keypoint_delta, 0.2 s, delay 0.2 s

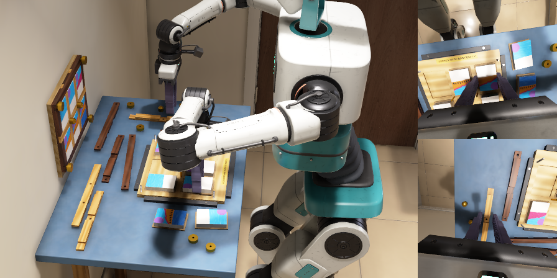R -100 1149 1683, 0 100 0, -14 0 -99, 31. L -12 1171 1354, 2 100 -5, -10 -5 -99, 54. Base. Camera 1207, 1 60 80, 100 -1 0

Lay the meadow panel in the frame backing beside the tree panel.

R500500500 L499502501502503515500499496 B500500500
